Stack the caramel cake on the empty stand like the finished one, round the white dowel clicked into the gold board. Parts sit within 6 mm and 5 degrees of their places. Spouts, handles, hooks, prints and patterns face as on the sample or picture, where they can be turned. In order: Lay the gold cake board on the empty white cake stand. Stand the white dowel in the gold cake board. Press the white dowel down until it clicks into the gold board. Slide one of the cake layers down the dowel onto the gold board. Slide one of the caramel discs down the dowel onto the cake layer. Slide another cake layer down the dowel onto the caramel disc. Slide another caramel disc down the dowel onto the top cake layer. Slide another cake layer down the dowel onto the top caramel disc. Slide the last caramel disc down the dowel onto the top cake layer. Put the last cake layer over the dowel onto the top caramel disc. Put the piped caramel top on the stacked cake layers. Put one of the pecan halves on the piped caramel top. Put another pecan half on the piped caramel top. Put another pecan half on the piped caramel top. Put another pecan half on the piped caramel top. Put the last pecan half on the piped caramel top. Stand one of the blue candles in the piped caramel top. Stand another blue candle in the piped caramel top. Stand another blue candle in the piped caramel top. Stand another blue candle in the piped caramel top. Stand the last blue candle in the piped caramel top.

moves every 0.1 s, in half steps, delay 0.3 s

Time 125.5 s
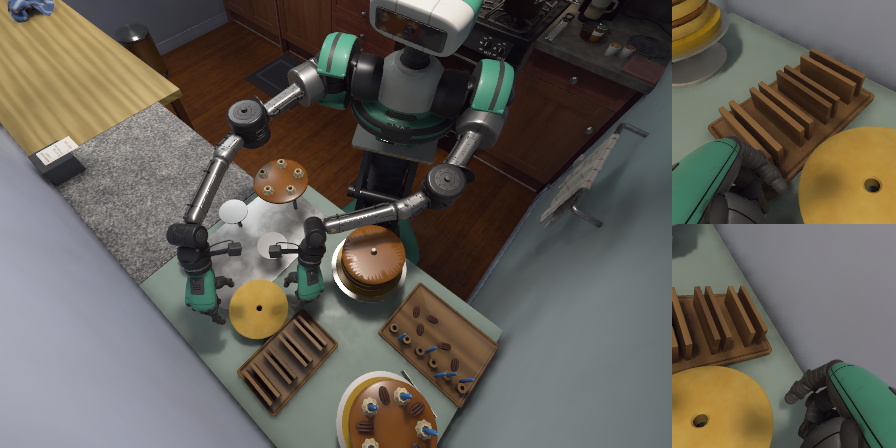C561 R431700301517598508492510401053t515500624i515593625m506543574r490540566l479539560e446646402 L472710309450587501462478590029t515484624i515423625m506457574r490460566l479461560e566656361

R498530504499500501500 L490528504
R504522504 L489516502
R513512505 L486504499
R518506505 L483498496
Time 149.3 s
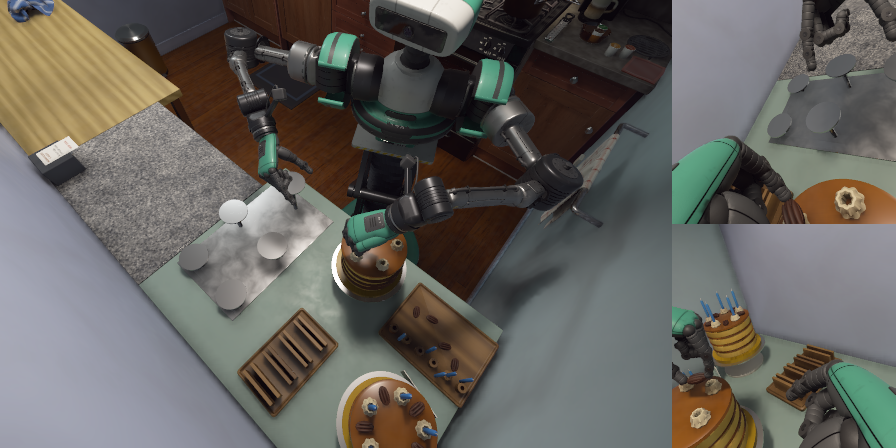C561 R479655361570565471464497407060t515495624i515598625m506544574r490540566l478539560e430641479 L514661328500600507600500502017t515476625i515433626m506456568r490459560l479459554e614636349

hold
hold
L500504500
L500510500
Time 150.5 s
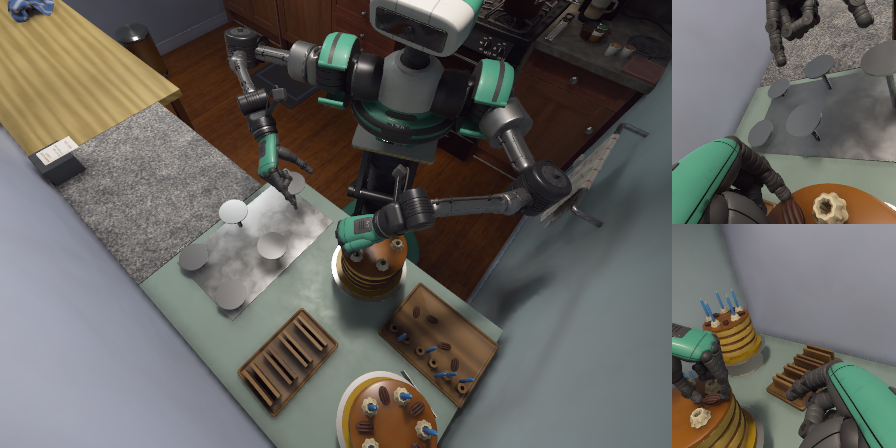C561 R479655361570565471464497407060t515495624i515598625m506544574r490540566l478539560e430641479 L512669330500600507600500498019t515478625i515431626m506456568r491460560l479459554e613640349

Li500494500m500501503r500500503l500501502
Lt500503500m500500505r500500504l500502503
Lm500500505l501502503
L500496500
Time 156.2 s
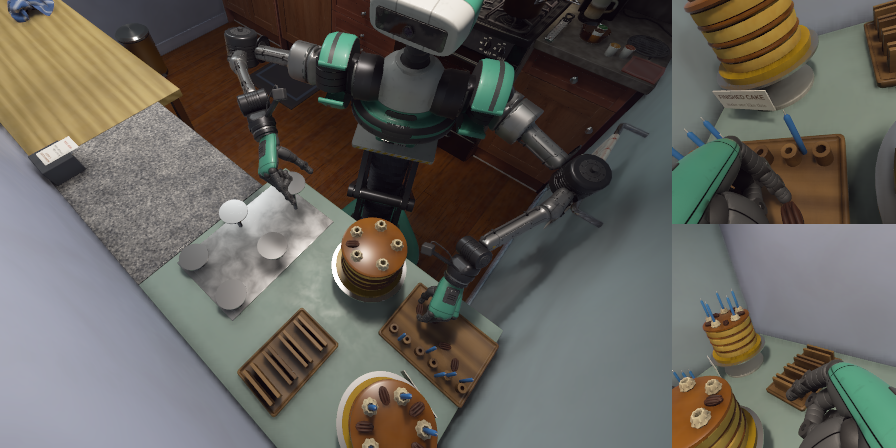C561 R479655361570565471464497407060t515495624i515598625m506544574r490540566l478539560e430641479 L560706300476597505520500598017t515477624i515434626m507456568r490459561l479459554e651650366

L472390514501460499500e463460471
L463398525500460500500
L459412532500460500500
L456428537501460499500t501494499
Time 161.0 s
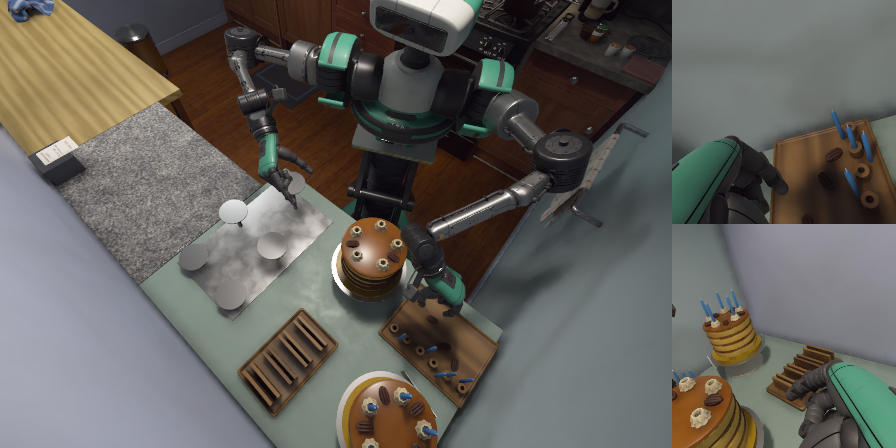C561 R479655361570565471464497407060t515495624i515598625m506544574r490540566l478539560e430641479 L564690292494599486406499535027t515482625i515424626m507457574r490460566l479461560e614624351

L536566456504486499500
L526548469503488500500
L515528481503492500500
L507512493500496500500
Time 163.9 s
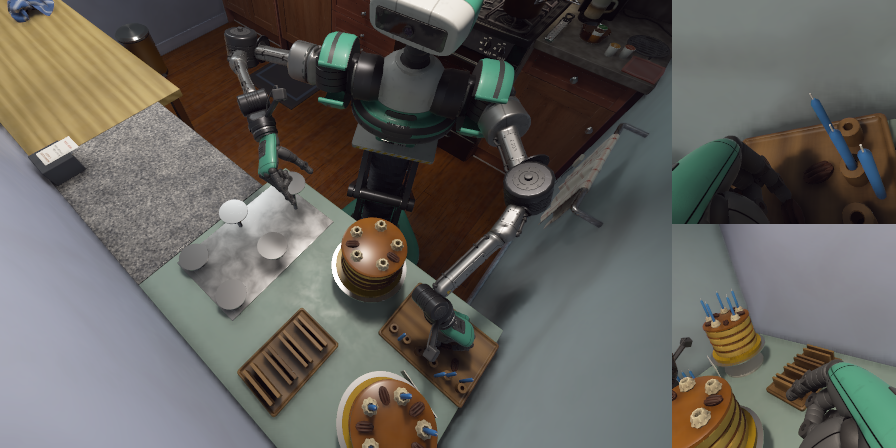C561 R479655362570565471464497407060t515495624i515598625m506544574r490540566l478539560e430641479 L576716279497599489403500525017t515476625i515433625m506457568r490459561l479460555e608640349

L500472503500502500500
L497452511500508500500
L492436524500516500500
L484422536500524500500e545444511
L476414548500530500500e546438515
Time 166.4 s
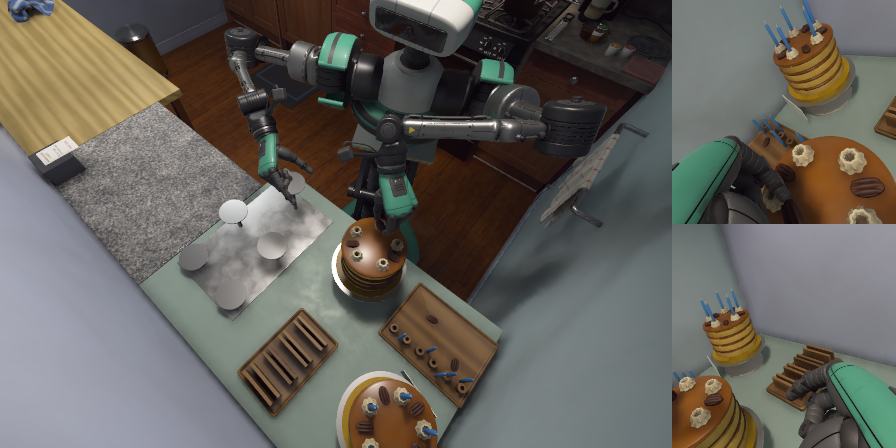C561 R479655362570565471464497407060t515495624i515598625m506544574r490540566l478539560e430641479 L526661340491599496467500594017t515476625i515433625m506457567r490458560l478460554e606604358

hold
hold
L500504500
L500510500
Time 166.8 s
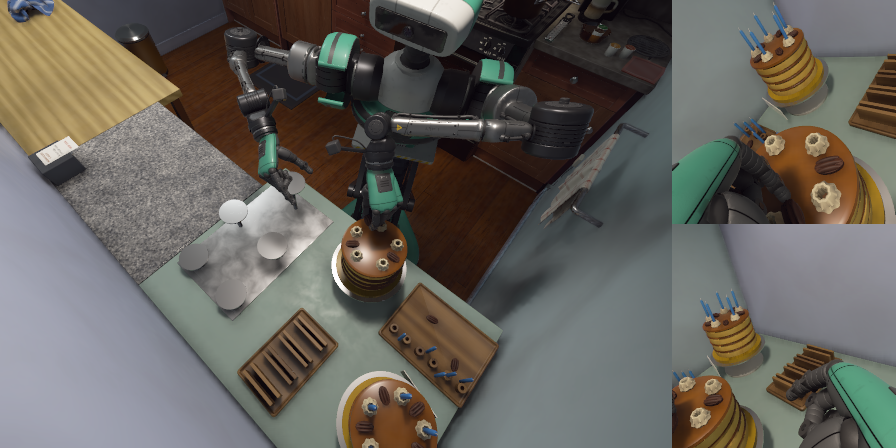C561 R479655361570565471464497407060t515495624i515598625m506544574r490540566l478539560e430641479 L522663343490599497472501596017t515476625i515433625m506457567r490458560l478460554e604605358

L500520500
L501524499t501495499i501504499
L501522499t500498500i500501500
L500514500t500501500i500499500
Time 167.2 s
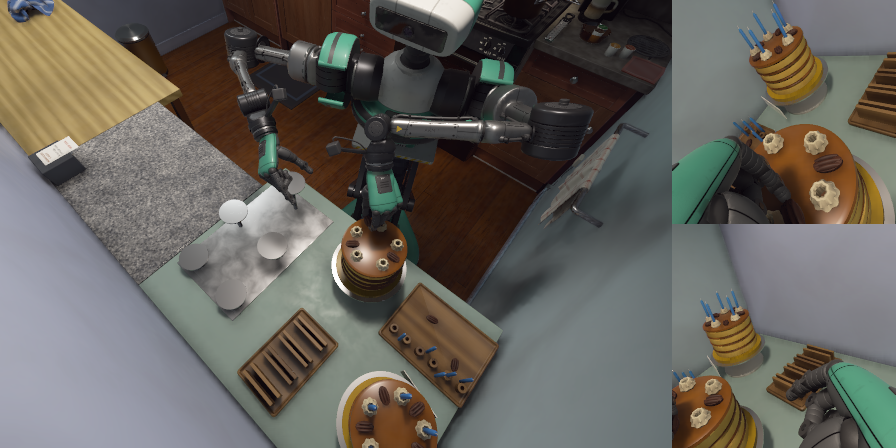C561 R479655361570565471464497407060t515495624i515598625m506544574r490540566l478539560e430641479 L522666343490599497472500596017t515476625i515433625m506457567r490458560l478460554e604606358

Lt500502500i500499500
L500502500t500502500i500498500
Lt500503500i500498500
Lt500505500i500494500m500500501r500500501l500500501
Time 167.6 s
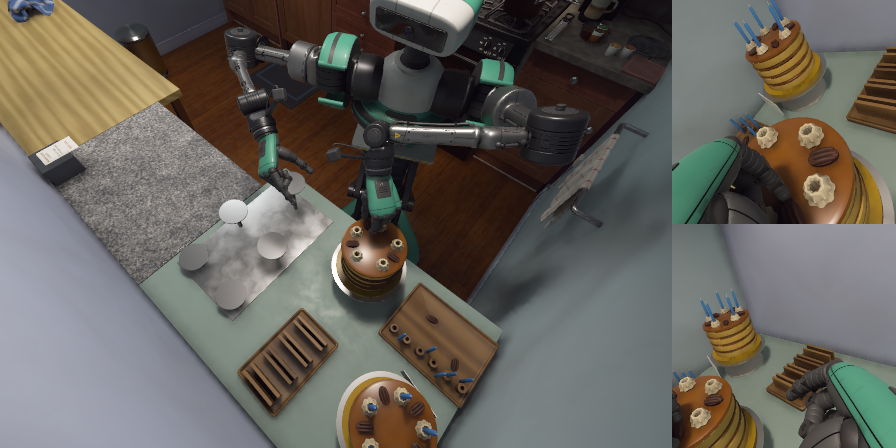C561 R479655361570565471464497407060t515495624i515598625m506544574r490540566l478539560e430641479 L522669343490599497472501596019t515478625i515431626m506457567r490458560l478460554e603607357

Lt500504500m500500502r500500502l500500502
Li500496500m500500505r500500503
Lm500500505l501500502
L500494500m500500504r500500502
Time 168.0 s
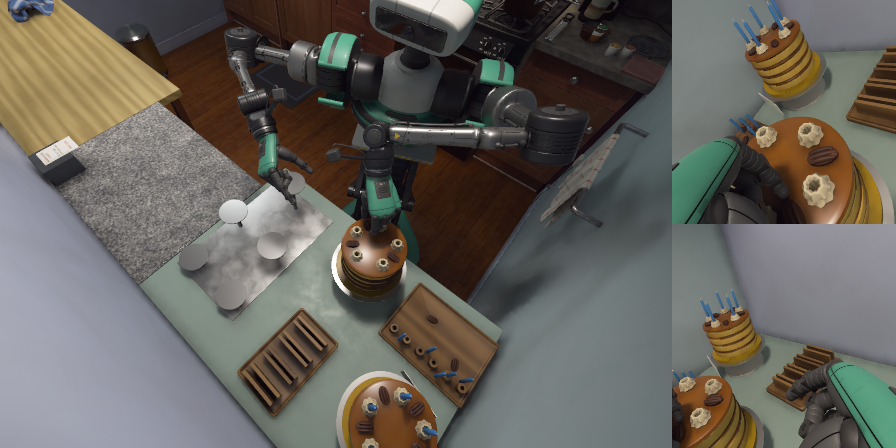C561 R479655361570565471464497407060t515495624i515598625m506544574r490540566l478539560e430641479 L522669343490599497472501596026t515482625i515426626m506457568r490458561l478460555e603607357

L500486500r500500502l501500502
L504474496m500500501
L515460487500494500500l500500502
L531456469501486499500t500495500i500505500r500501502l500501502
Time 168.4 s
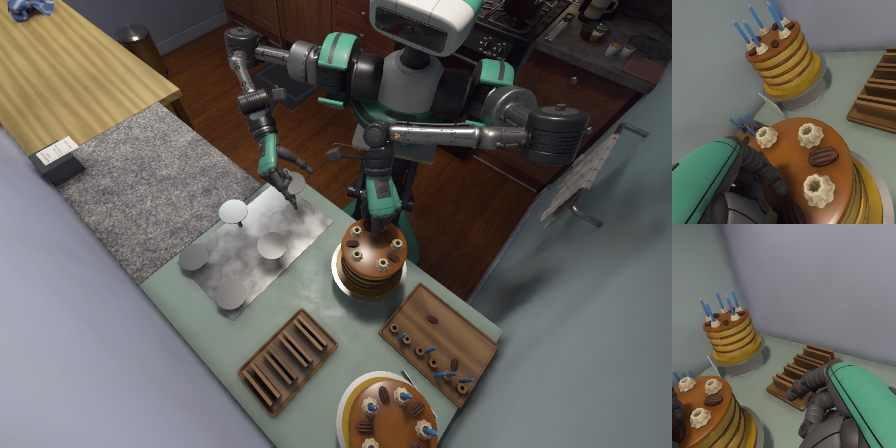C561 R479655361570565471464497407060t515495624i515598625m506544574r490540566l478539560e430641479 L522668343490599497472501596027t515483625i515424626m506457573r490458564l479460557e604607357

L549466444503476497500t500494500i500506500e532490506
L563482427504472496500i500506500e538498503
L568498423503472497500t500495500i500505500e538510498
L565512425501474499500t500495499i500506499e534514496
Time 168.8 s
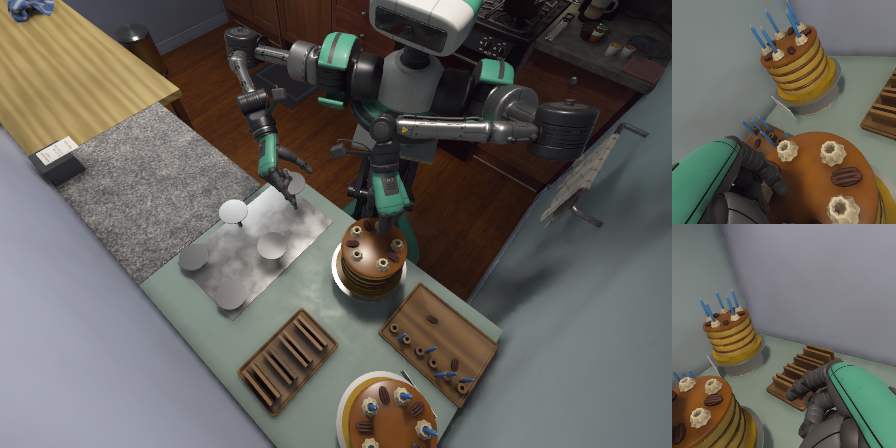C561 R479655362570565471464497407060t515495624i515598625m506544574r490540566l478539560e430641479 L528660337491600497463500593022t515479625i515428626m506457574r490459566l478461560e608605358

L557518432500478500500t500499500i500502500
L551522437500480500500t500499500
L547526444500482500500
L545530443500484500500
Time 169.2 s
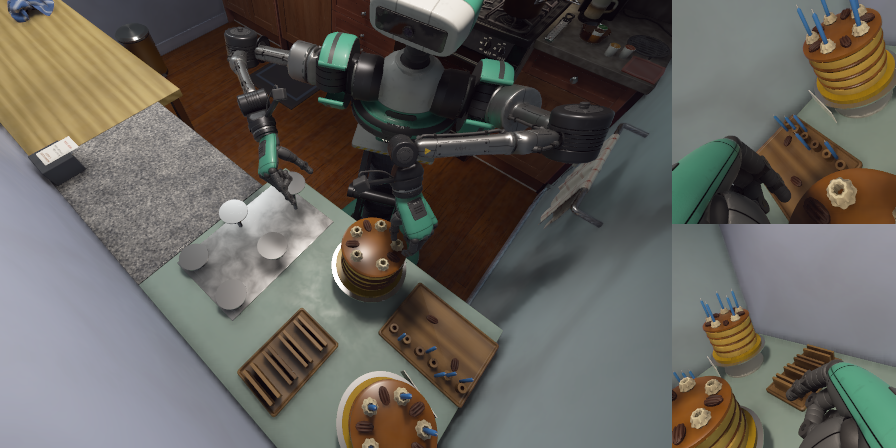C561 R479655361570565471464497407060t515495624i515598625m506544574r490540566l478539560e430641479 L542661321493600497446498584014t515474624i515434625m506457574r490459566l478461560e616607358

L547536439500484500500
L551542435499482499500
L557550429497480500500e510522493
L559556425499478501500
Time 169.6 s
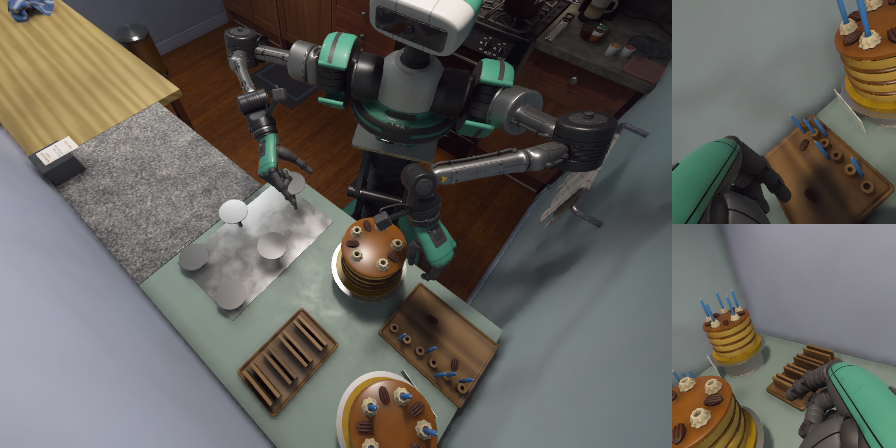C561 R479655361570565471464497407060t515495624i515598625m506544574r490540566l478539560e430641479 L552668309493600497436498577014t515474625i515433626m506457574r490459566l478461560e620612356

L558562424499478501500
L556568422497478500500
L553572425496478501500
L549572429496478501500
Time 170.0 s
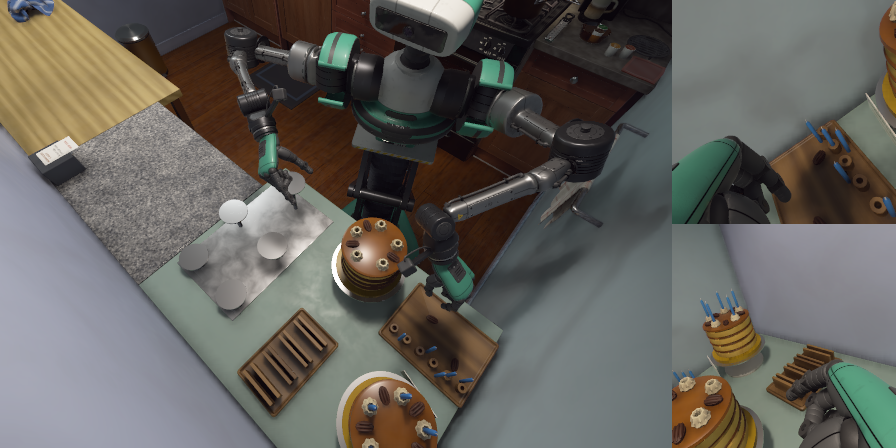C561 R479655362570565471464497407060t515495624i515598625m506544574r490540566l478539560e430641479 L564679294493600496425498567014t515474625i515433626m506457574r490459566l478461560e622618354

L544572436496478501500e475536487
L538572441496478501500
L532572446494478500500
L525568453494480500500
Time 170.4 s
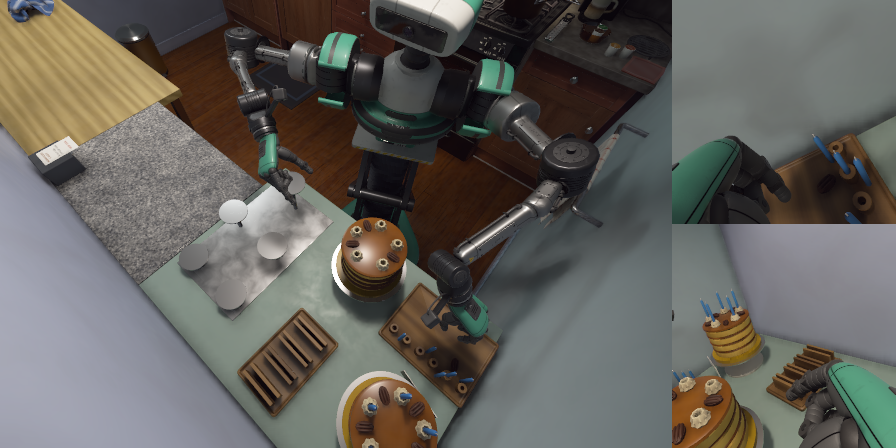C561 R479655361570565471464497407060t515495624i515598625m506544574r490540566l478539560e430641479 L574694279493600493416498554014t515474625i515433626m506457574r490459566l478461560e619627351

L517554465494484500500
L508534479496490501500
L503516492
hold
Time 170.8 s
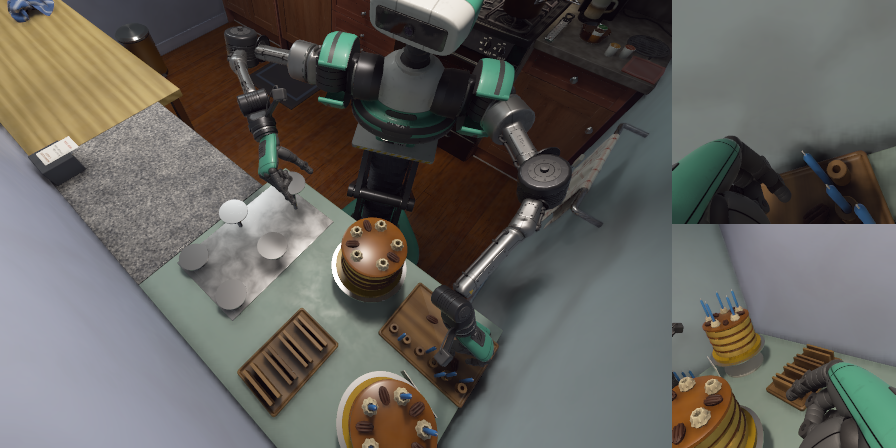C561 R479655361570565471464497407060t515495624i515598625m506544574r490540566l478539560e430641479 L580708269495599489409500542014t515474625i515433626m506457574r490459566l478461560e611637349

hold
hold
L497506500500496500500
L497516500500494500500
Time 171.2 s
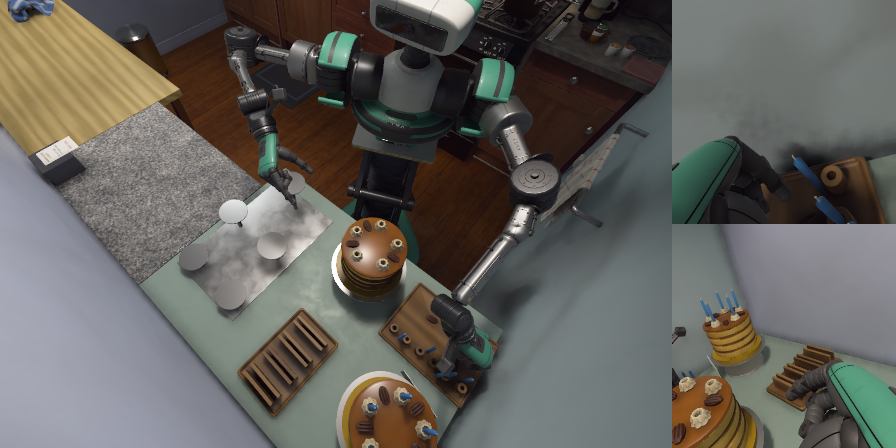C561 R479655362570565471464497407060t515495624i515598625m506544574r490540566l478539560e430641479 L581710268494599488408500540014t515474625i515433626m506457574r490459566l478461560e610638349

L496528501500494500500
L499534501499496499500t500497500i500504500
L499528501t500495500i500506500
L500518500500498500500t500495500i500506500
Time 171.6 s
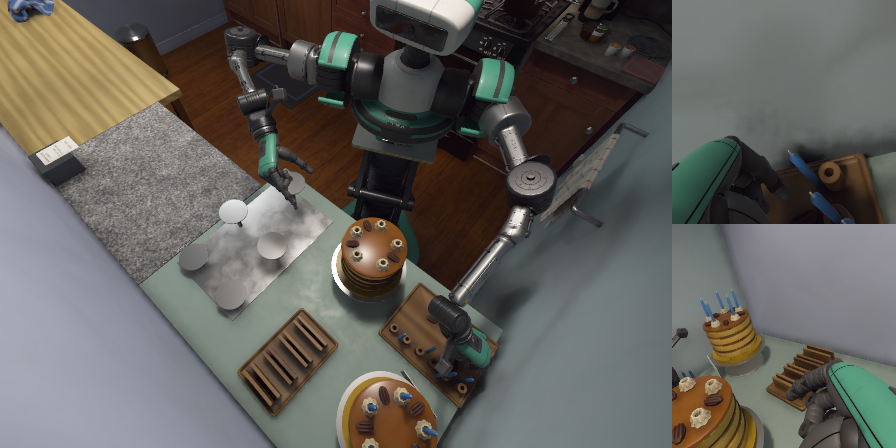C561 R479655361570565471464497407060t515495624i515598625m506544574r490540566l478539560e430641479 L580713268495599488407500537014t515474625i515433626m506457574r490459566l478461560e608641349

Lt500498499i500503499
Lt500495499i501506499m500500499r500500498l501499498
Lm500500497r500500497
L501500501l501500497
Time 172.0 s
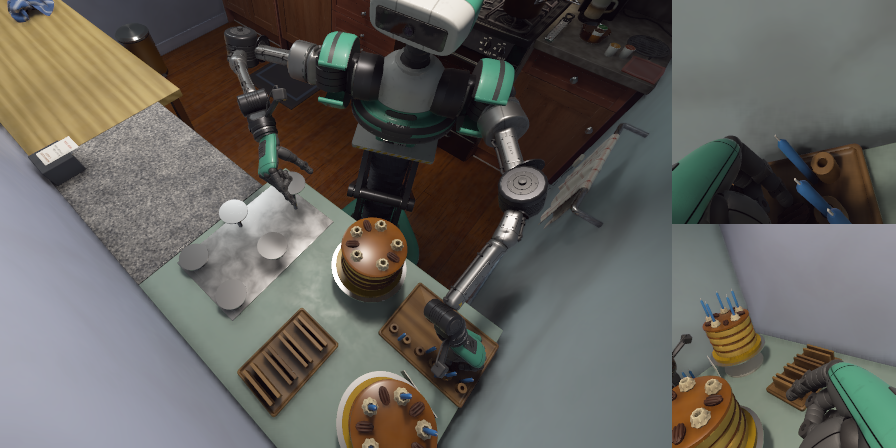C561 R479655361570565471464497407060t515495624i515598625m506544574r490540566l478539560e430641479 L580718267495599488407500536007t515469624i515438626m506457574r490459566l478461560e606643349

L503500506m500500497r500500497l500500498
L505500512t500497499i500503499m500500498l500500498
L509500519t500498499i500502499
L512500525i500501499e527482500
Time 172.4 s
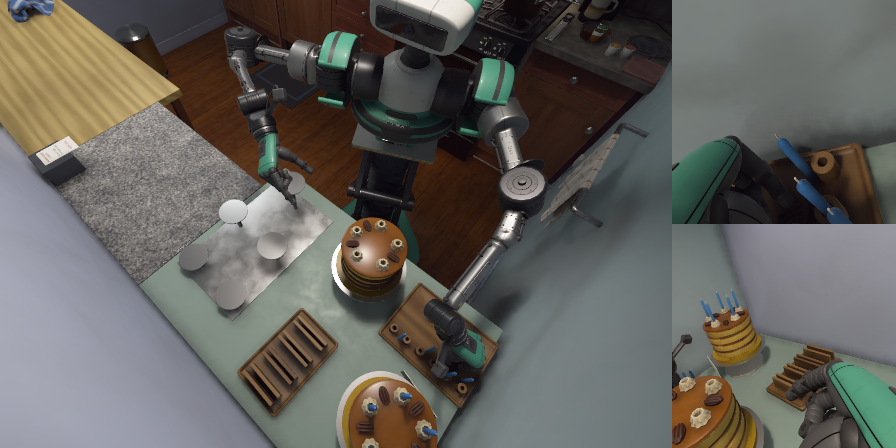C561 R479655361570565471464497407060t515495624i515598625m506544574r490540566l478539560e430641479 L580717268495599488407500536006t515469624i516440626m506457571r490459563l479461557e607643349

L510500523500498500500t500498500m500500501r500500501l500500501
L505500517
L502498509t500499500i500501500m499500500r500500501l501500500
Lt500501500i500500501m500500499r500500499l500500499
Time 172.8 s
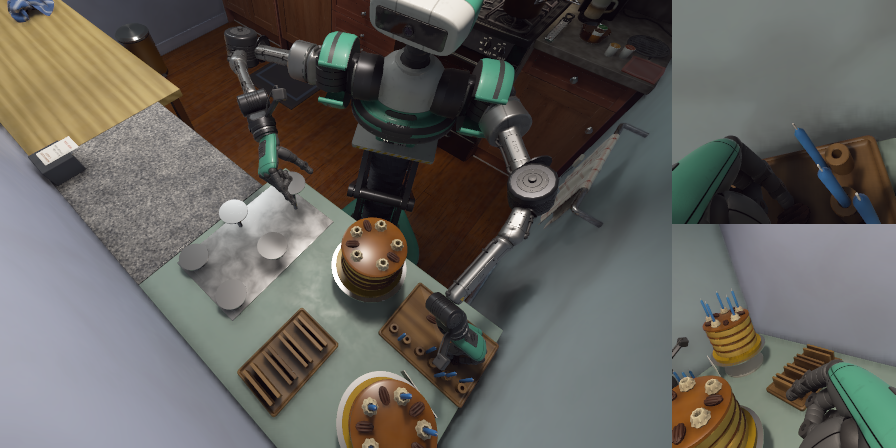C561 R479655361570565471464497407060t515495624i515598625m506544574r490540566l478539560e430641479 L582718272495599487406500535006t515469624i515439625m507457570r490459562l478461556e612640349

Lt500502500i500499500
Lt500503500i500498500
Lt500503500i500497500
Lt500504500i499494500m500500501r500500501l501500501
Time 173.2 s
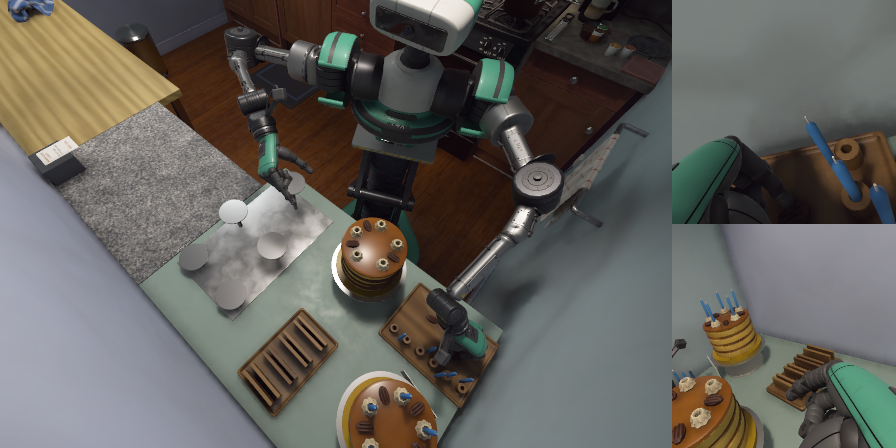C561 R479655361570565471464497407060t515495624i515598625m506544574r490540566l478539560e430641479 L583717273496599487406500535008t515470624i515438626m506457570r490460562l478460556e613640349

Lt500502500m500500502r500500502l501500502
Ll501501502
Li500499500m500500502r500500502l500500502
Lm500500502r500500502l500500502
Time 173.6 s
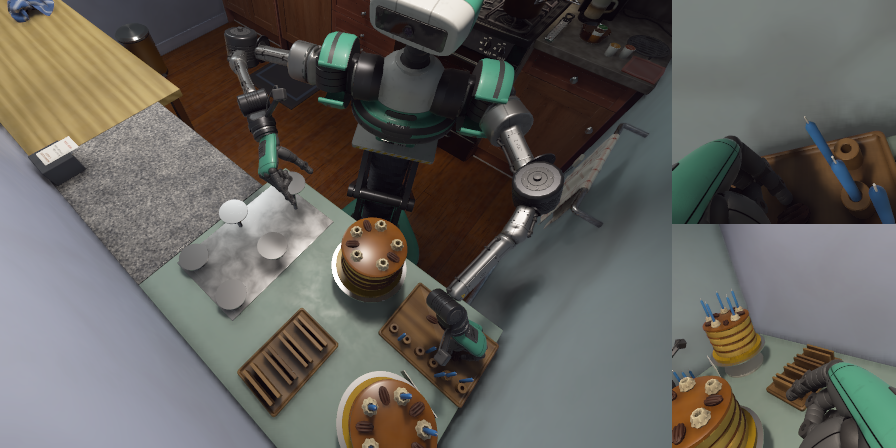C561 R479655361570565471464497407060t515495624i515598625m506544574r490540566l478539560e430641479 L582717273496599488406500535014t515474624i515433626m507457571r490460562l479461557e613640349

Lm500500502r500500502
hold
Lr500500501
hold
Lm499500501
L500492500
L500484500500502500500t500502500i500498500
L500474503500510500500t500508500i500492500
L500470503501518499500
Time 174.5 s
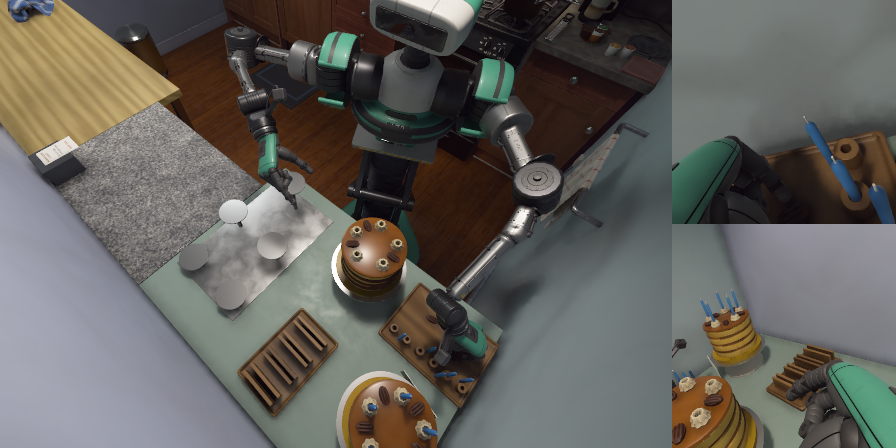C561 R479655361570565471464497407060t515495624i515598625m506544574r490540566l478539560e430641479 L582717273496599488406500535015t515474624i515432626m506457574r490460566l478461559e613640349

L500472503501526499500
L498478504501534499500
L498480504501540499500
L498482504501540499500e539480510
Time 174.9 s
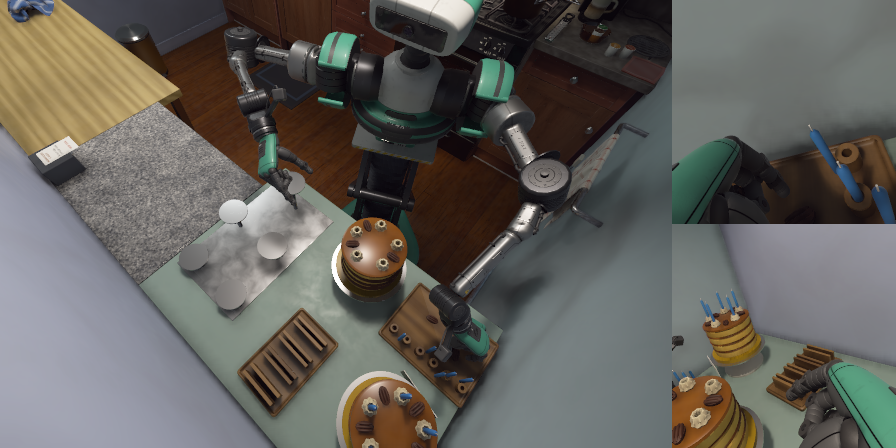C561 R479655361570565471464497407060t515495624i515598625m506544574r490540566l478539560e430641479 L582712274495599488410501543025t515481624i515425626m506457574r490460566l478461559e617636350

L498486504501540499500e539480513
L498488504501540499500e535484512
L497488503501540499500
L499490501501540499500
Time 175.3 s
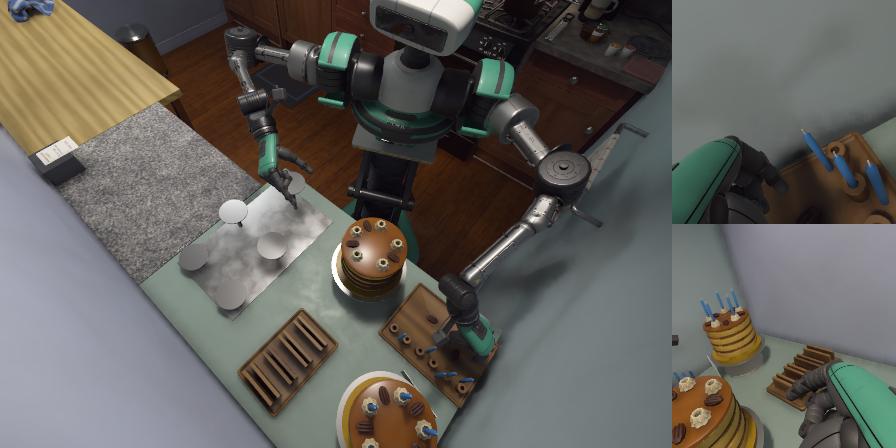C561 R479655361570565471464497407060t515495624i515598625m506544574r490540566l478539560e430641479 L582708275493599491425501566027t515482624i515424626m506457574r490460566l478461559e625632352

L500494503501540499500
L501494501501540499500
L500496500500540500500
L499498499500540500500
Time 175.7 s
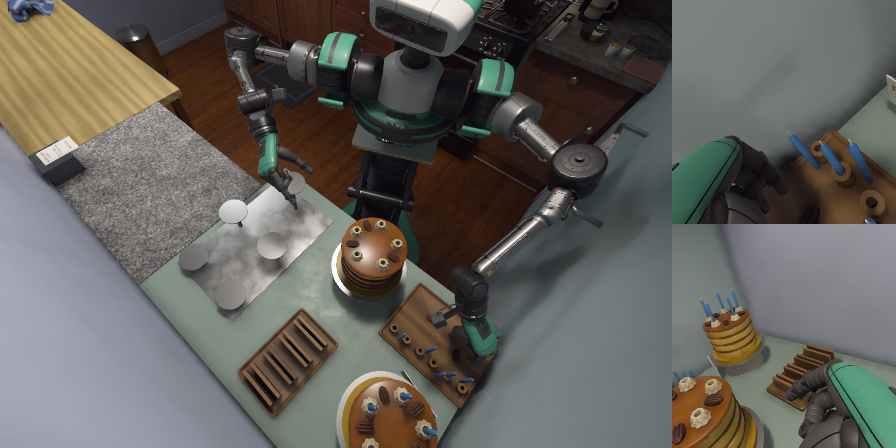C561 R479655361570565471464497407060t515495624i515598625m506544574r490540566l478539560e430641479 L581706275493600494447501585027t515482624i515424626m506457574r490460566l478461559e632631355

L499500499501540499500e521496511
L501502499501540499500
L503504497499540499500
L503510497500540500500
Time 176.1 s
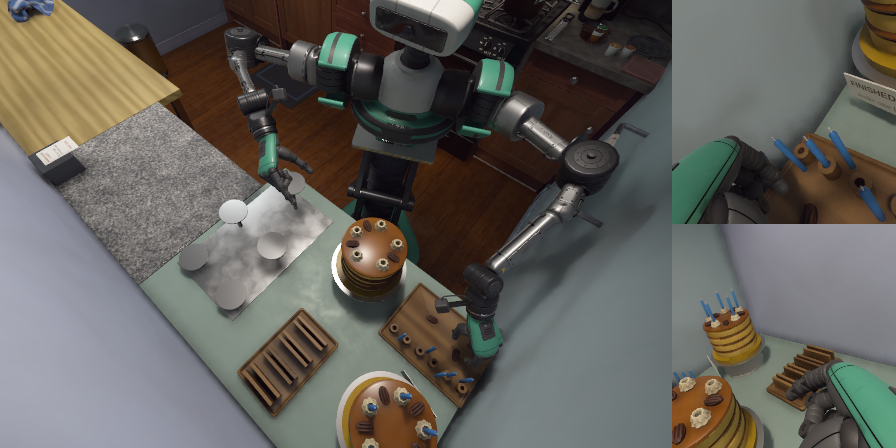C561 R479655361570565471464497407060t515495624i515598625m506544574r490540566l478539560e430641479 L581706275492600497474501596027t515482624i515424626m506457574r490460566l478461559e638631357

L503508494500540500500
L505510493501540499500
L503512494500540497500
L503512494499536499500
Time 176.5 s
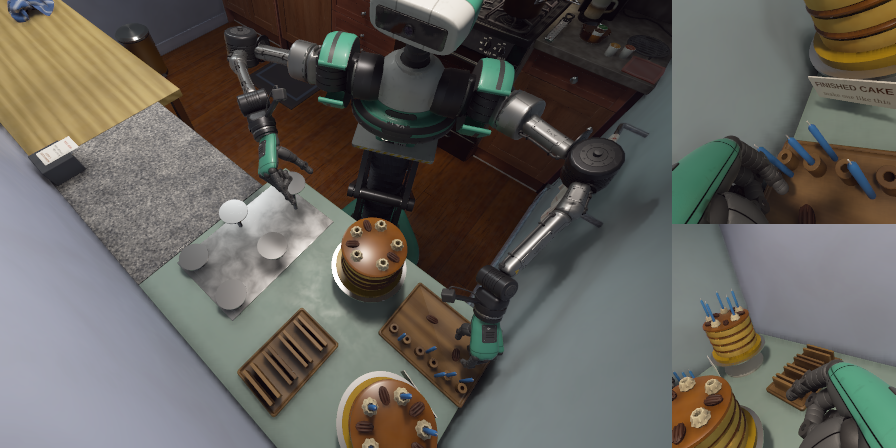C561 R479655362570565471464497407060t515495624i515598625m506544574r490540566l478539560e430641479 L581707275493600500503501600027t515482624i515424626m506457574r490460566l478461559e641632359

L503510494500528500500
L504508496500518500500
hold
L500500500
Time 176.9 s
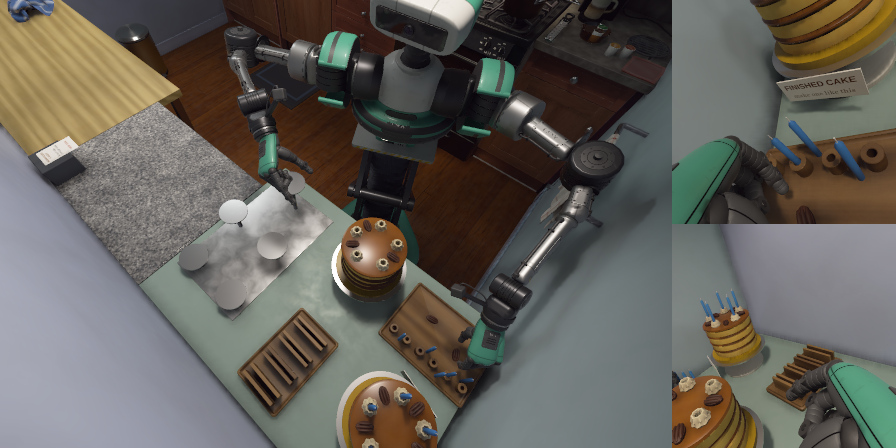C561 R479655361570565471464497407060t515495624i515598625m506544574r490540566l478539560e430641479 L582710274494600501529500596027t515482624i515424626m506457574r490460566l478461559e642635359

hold
hold
L500510500500502500500
L500520500500504500500e493502495
L500532500
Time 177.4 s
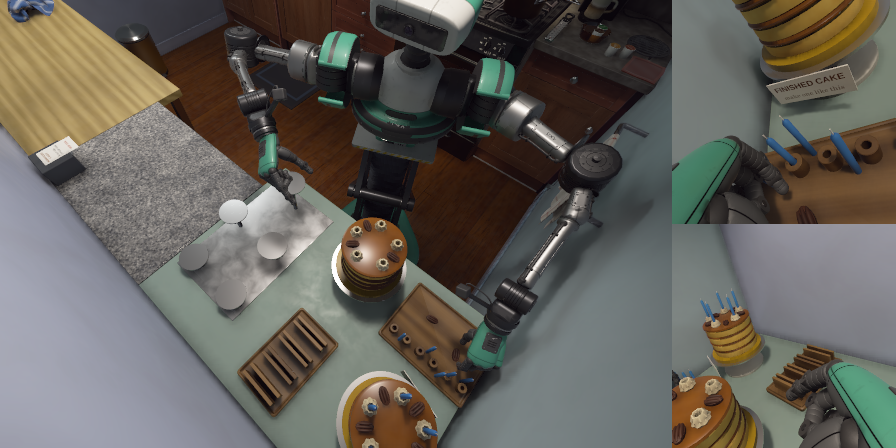C561 R479655361570565471464497407060t515495624i515598625m506544574r490540566l478539560e430641479 L582710273494600502534500594027t515482624i515424626m506457574r490460566l478461559e642636359

L499532499t500496500i500504500
L499528501t500494500i500506500
L499516501i500506500
Lt500495500i500506500
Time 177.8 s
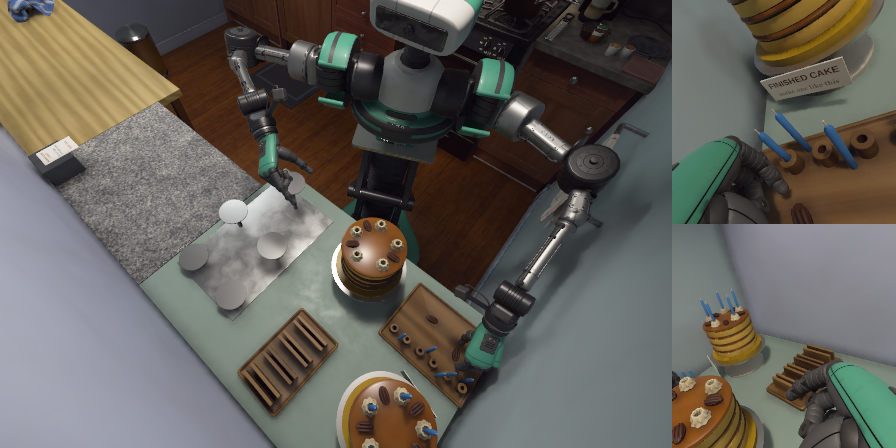C561 R479655361570565471464497407060t515495624i515598625m506544574r490540566l478539560e430641479 L582715273495600502536500593027t515482624i515424626m506457574r490460566l478461559e641637358

L501504501t500496500i500506500
Lt500496500
Lt500498499i500506498m500500499
Lt500496499i500507498m500500497r500500497l500500498
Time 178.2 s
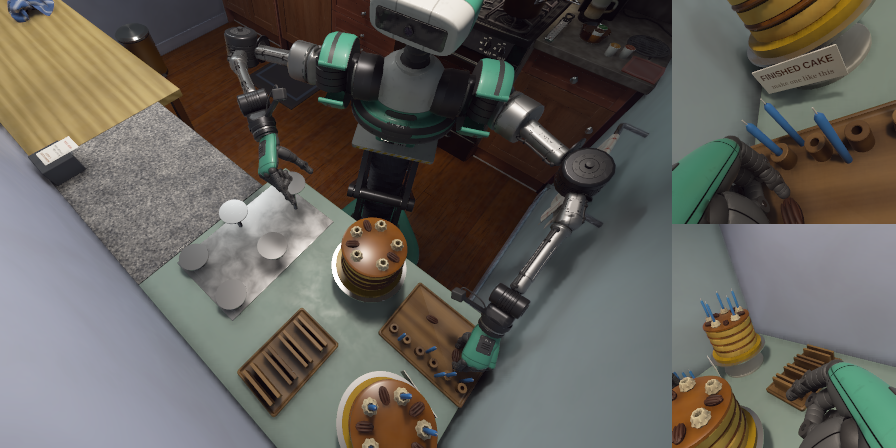C561 R479655362570565471464497407060t515495624i515598625m506544574r490540566l478539560e430641479 L582718273494600501536501593018t515476625i515429626m506457574r490460566l478461559e640638358

Lt500494499i500508498l501500497
L501500501i501507499m500500497r500500497
L501494501m500500497r500500497l501499498
L500490500m500500497l500499498
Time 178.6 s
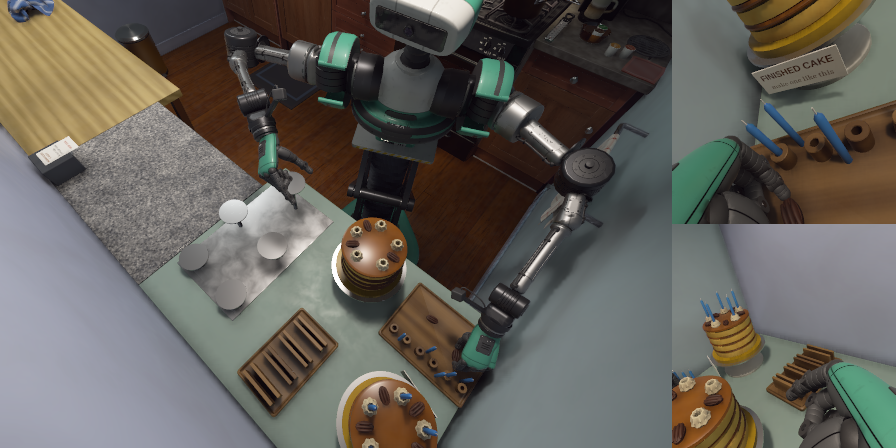C561 R479655362570565471464497407060t515495624i515598625m506544574r490540566l478539560e430641479 L582718273494600501536501593016t515475624i515431625m506457572r490460564l478461558e640638358

L501488499
L500492500m500499498r500499498
hold
hold
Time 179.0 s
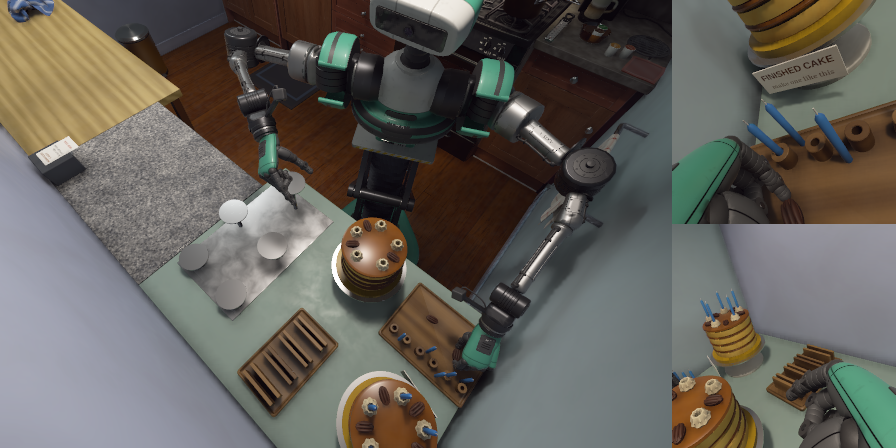C561 R479655361570565471464497407060t515495624i515598625m506544574r490540566l478539560e430641479 L582717273494600502536500593016t515475625i515432626m506457569r490460561l479460555e641637358

hold
L501492501
L500480503
L496464504
L490452509
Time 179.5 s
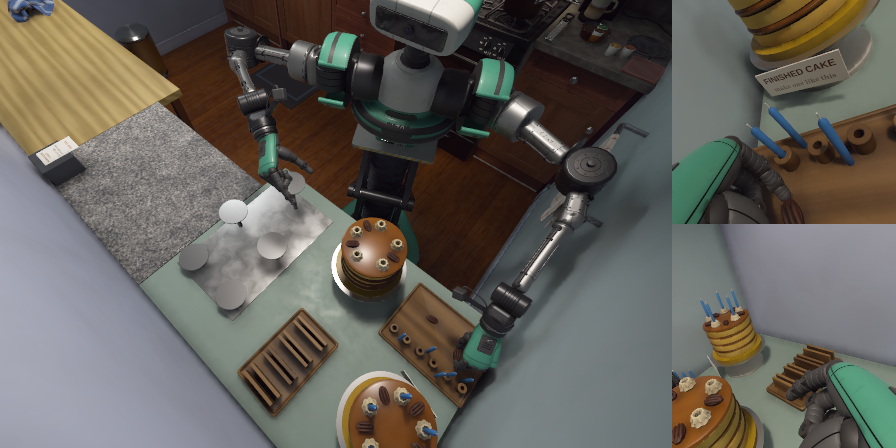C561 R479655361570565471464497407060t515495624i515598625m506544574r490540566l478539560e430641479 L582716273495600502536500593017t515475625i515432626m506456567r490459560l479460555e641637359

L481446517
L469442525e504470504
L457438533e498462504
L451436539501500499500e500468503
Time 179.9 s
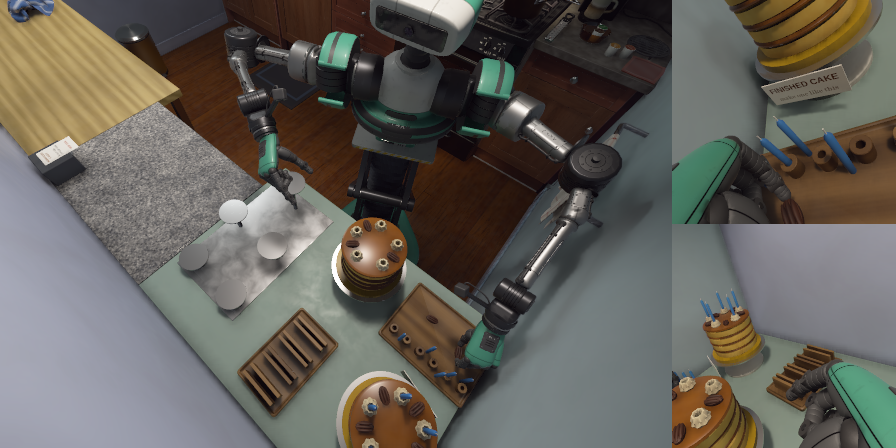C561 R479655361570565471464497407060t515495624i515598625m506544574r490540566l478539560e430641479 L581708275495600502536500593017t515475625i515432626m506456567r490459560l479460555e643634360

L446430541e494470503
L441436548e493468504
L434428549
L431430555
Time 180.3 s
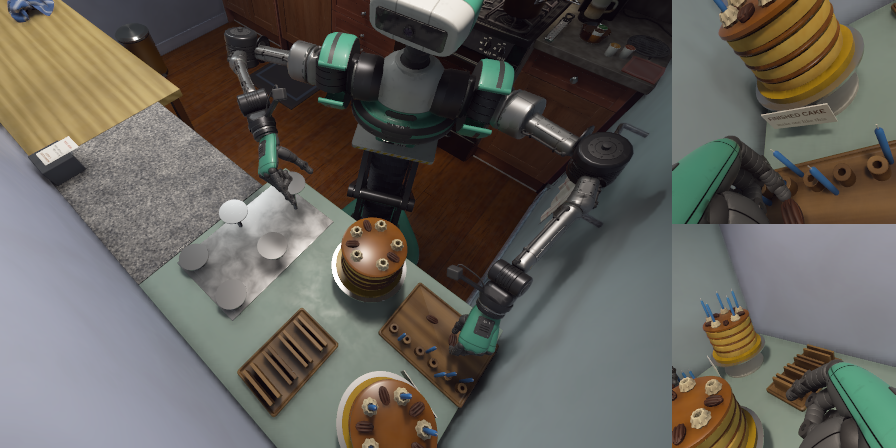C561 R479655361570565471464497407060t515495624i515598625m506544574r490540566l478539560e430641479 L572695281495600502536500593016t515475625i515432626m506456567r490459560l479460555e643627361

L425430557
L423432558501498501500
L422438557e461458495
L424444556
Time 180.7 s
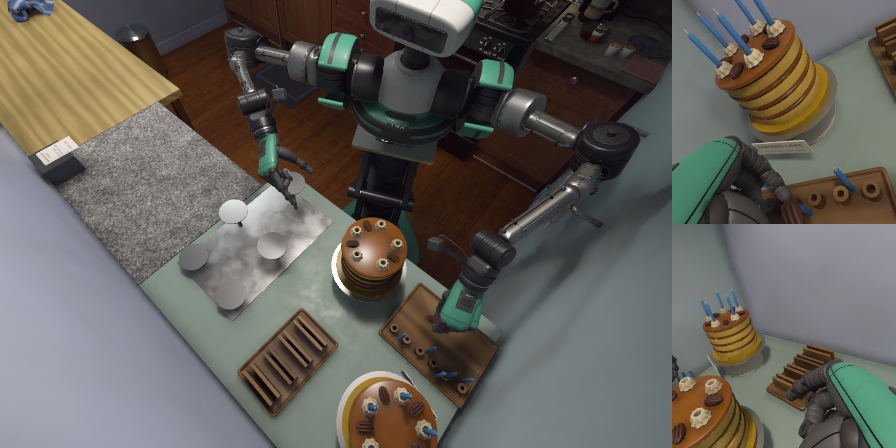C561 R479655361570565471464497407060t515495624i515598625m506544574r490540566l478539560e430641479 L558681292495600502536500593016t515475625i515432626m506456567r490459560l479460555e639620361

L428450552
L435462548
L440468541
L443476538e453472499
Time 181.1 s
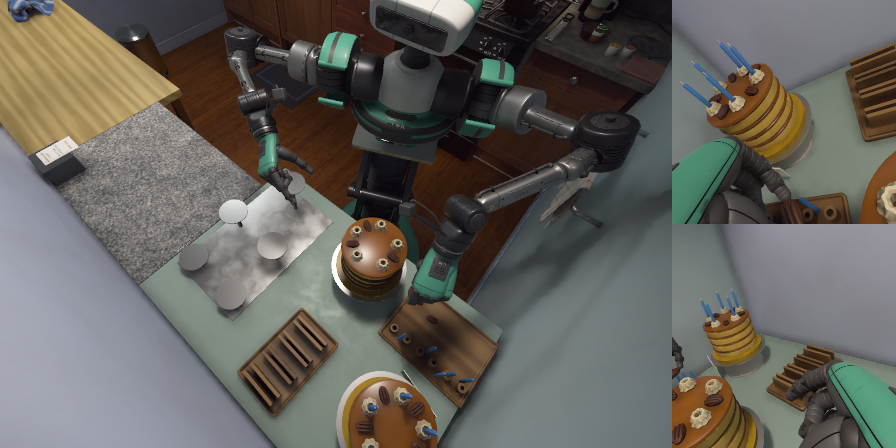C561 R479655361570565471464497407060t515495624i515598625m506544574r490540566l478539560e430641479 L542669304495600502535500594016t515475625i515432626m506456567r490459560l479460555e631612360

L444486537e453476499
L446494536500498500500
L456502526
L471504516
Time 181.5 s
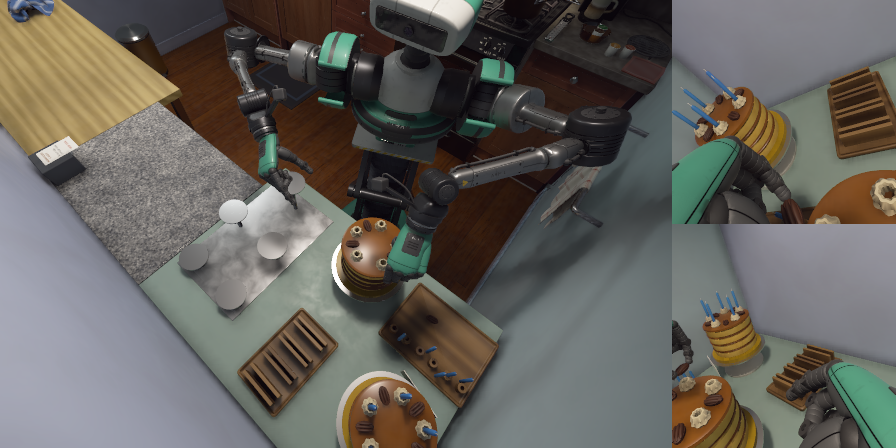C561 R479655361570565471464497407060t515495624i515598625m506544574r490540566l478539560e430641479 L530663312495600502535500594016t515475625i515432626m506456567r490459560l479460555e622607359

L487504506
hold
hold
Lt501493499i500505499
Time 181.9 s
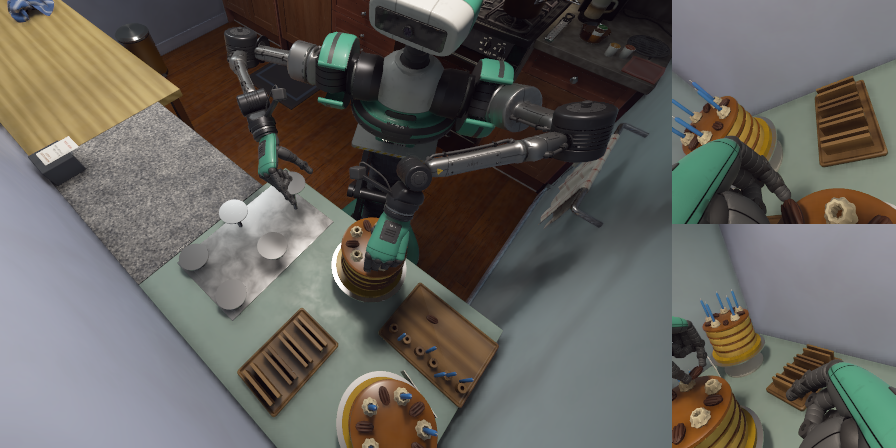C561 R479655361570565471464497407060t515495624i515598625m506544574r490540566l478539560e430641479 L521663317495600502534500594016t515475625i515432626m506456567r490459560l479460555e616607358

hold
L501504501
L501510501
L503518500
